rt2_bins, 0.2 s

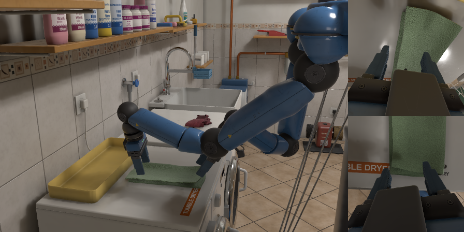R 423 41 919, 53 0 -85, 21 -97 13, 65. L 633 86 925, -12 -22 -97, 8 -97 21, 66. Base. Camera 194 1209 1471, 26 -92 -29, -96 -27 -2

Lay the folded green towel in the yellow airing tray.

0 133 131 123 130 126 128 78 131 126 121 128 130 126 76 128 128 128
